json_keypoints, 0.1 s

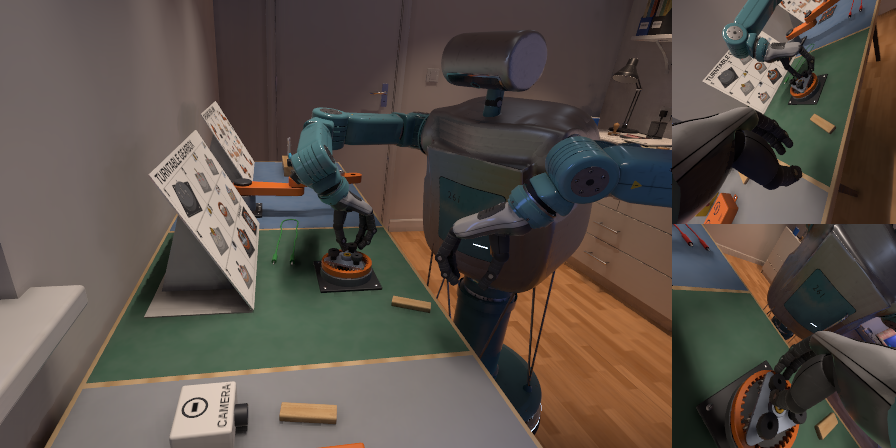R 502 -53 67, 0 0 -100, -99 12 0, 23, tips 11 28 124, 24 66 125, 6 66 125. L 502 250 133, 0 0 -100, -50 87 0, 29, tips 15 -25 124, 24 -69 125, 6 -68 125. Base. Camera 996 563 440, -54 -75 -38, -82 57 5
{"right": {"points": [502.2, -53.4, 186.5, 523.4, -55.5, 66.5, 480.5, -50.5, 66.5], "thumb": [11.4, 27.6, 123.6], "index": [23.9, 65.8, 125.1], "middle": [6.3, 65.7, 124.6]}, "left": {"points": [502.3, 250.0, 253.0, 489.8, 271.4, 133.1, 514.1, 229.4, 132.9], "thumb": [15.3, -24.9, 124.2], "index": [24.0, -68.7, 125.3], "middle": [6.3, -68.4, 125.3]}, "base": [0.0, 0.0, 0.000]}

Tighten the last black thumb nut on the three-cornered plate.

{"right": {"points": [502.2, -52.6, 186.2, 524.7, -55.7, 66.2, 479.7, -50.5, 66.2], "thumb": [14.5, 26.4, 124.6], "index": [23.9, 67.2, 125.1], "middle": [6.3, 66.9, 125.6]}, "left": {"points": [502.3, 249.6, 253.4, 489.7, 271.0, 133.5, 514.1, 228.8, 133.3], "thumb": [15.2, -24.9, 124.2], "index": [24.0, -67.9, 125.2], "middle": [6.2, -68.0, 125.1]}}
